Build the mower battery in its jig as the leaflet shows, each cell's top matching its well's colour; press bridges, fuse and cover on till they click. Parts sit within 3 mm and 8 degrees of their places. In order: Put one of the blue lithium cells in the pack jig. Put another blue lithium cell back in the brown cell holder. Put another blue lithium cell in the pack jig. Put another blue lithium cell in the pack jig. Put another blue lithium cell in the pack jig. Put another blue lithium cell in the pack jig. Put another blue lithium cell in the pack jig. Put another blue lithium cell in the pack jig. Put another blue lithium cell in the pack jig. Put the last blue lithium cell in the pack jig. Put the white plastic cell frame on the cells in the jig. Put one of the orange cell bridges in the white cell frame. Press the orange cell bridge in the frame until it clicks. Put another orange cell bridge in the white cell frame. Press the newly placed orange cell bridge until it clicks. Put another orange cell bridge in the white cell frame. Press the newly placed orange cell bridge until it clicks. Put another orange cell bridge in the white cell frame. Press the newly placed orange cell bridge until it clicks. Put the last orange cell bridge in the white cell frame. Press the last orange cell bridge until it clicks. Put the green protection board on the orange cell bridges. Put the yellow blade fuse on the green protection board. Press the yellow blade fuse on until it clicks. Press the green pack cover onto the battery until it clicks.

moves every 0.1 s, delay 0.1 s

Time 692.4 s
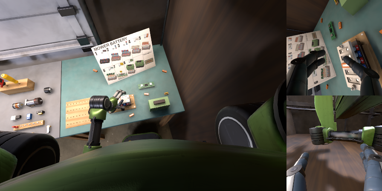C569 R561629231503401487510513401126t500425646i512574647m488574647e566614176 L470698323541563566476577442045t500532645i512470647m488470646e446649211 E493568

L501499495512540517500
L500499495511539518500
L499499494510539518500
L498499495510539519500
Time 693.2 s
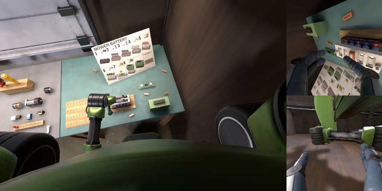C569 R561629231503401487510513401126t500425646i512574647m488574647e566614176 L469697319561574529421557520045t500532645i512470647m488470646e446649213 E493568

L494495497508539520500
L493495497508538521500
L494496497508538521500
L494498497507538522500
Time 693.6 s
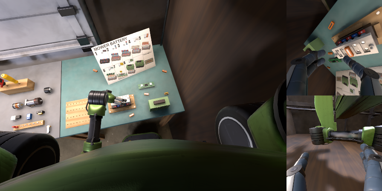C569 R561629231503401487510513401126t500425646i512574647m488574647e566614176 L467696317553584513426538555045t500532645i512470647m488470646e446650214 E493568

L494499497506539521500
L495501497506539521500
L496503497505539521500
L497504497505536520500
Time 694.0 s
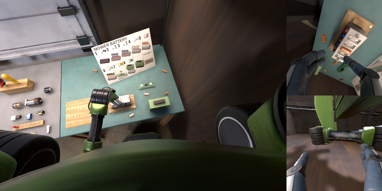C569 R561629231503401487510513401126t500425646i512574647m488574647e566614176 L465696316533595500452517586045t500532645i512470647m488470646e445650216 E493568

L498503498503526515500
hold
hold
hold
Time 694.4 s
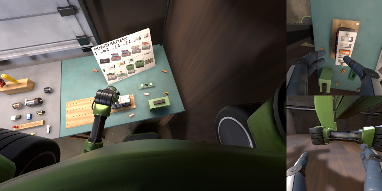C569 R561629231503401487510513401126t500425646i512574647m488574647e566614176 L464697315513599496481506598045t500532645i512470647m488470646e443650216 E493568

hold
L499502500501510505500
L499505500502520510500
L499510500503521511500
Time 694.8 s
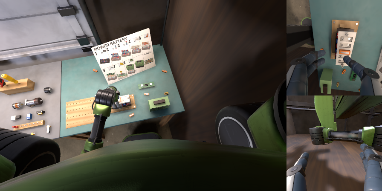C569 R561629231503401487510513401126t500425646i512574647m488574647e566614176 L464697315512599496484506599045t500532645i512470647m488470646e443650216 E493568

L499513500502514508500
L499511500501507504500
hold
hold
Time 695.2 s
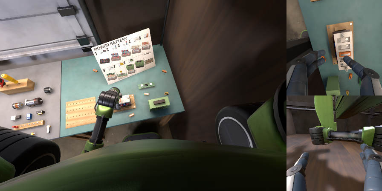C569 R561629231503401487510513401126t500425646i512574647m488574647e566614176 L463700315500600497503503600045t500532645i512470647m488470646e442650215 E493568

hold
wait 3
L500502500
L500505500
L500508500
